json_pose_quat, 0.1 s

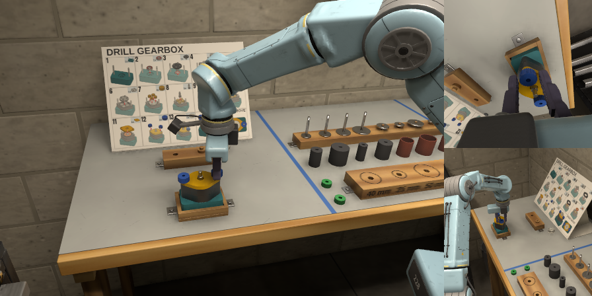R 621 -128 101, 0 0 -100, -17 98 0, 30. Base. Camera 505 486 506, 15 -85 -50, -98 -18 1
{"arm": {"position": [0.621, -0.128, 0.101], "rotation": [0.000, 0.088, -0.996, 0.001], "gripper": 0.030}, "base": [0.000, 0.000, 0.000]}

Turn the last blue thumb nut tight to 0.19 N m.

{"arm": {"position": [0.627, -0.126, 0.101], "rotation": [-0.001, 0.292, -0.956, 0.001]}}
